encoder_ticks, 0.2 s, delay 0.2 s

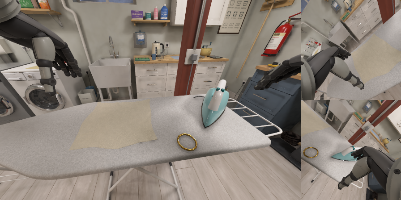R joints 54 87 34 134 -83 101 -135, 503 -329 1091, 0 1 -100, 100 -1 0, 81, tips 13 -10 103, 18 89 104, 3 90 105, -11 90 102, -24 88 86. L joints 156 50 -73 125 91 -101 75, 582 136 1122, 0 0 -100, -100 0 0, 81, tips 13 10 103, 18 -89 104, 3 -90 105, -11 -90 102, -24 -88 86. Torso joints 97. Camera 355 -13 1200, 84 -12 -53, -14 -99 0
2661,3043,2437,3574,1108,3197,506,81,13,-10,103,18,89,104,3,90,105,-11,90,102,-24,88,86,3824,2615,1213,3471,3084,895,2896,81,13,10,103,18,-89,104,3,-90,105,-11,-90,102,-24,-88,86,97

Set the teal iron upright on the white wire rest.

2788,3006,2291,3536,1055,3210,512,81,13,-10,103,18,89,104,3,90,105,-11,90,102,-24,88,86,3814,2613,1228,3472,3082,885,2897,81,13,10,103,18,-89,104,3,-90,105,-11,-90,102,-24,-88,86,97
